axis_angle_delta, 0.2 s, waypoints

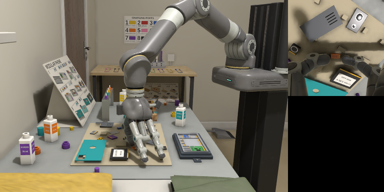R 668 321 16, -1 1 -100, -20 98 2, 25, tips 0 -25 158, 30 124 158, 0 23 160, -30 125 157. Camera 913 1213 407, -29 -93 -23, -96 29 2

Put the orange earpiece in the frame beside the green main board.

position: 0.0 0.0 -0.4; rotation: 0.58 -0.81 -0.07 0.1; gripper: 2.5; thumb: 0.0 0.0 0.0; index: 0.0 0.1 -0.1; middle: 0.0 0.0 0.0; ring: 0.0 0.0 0.0
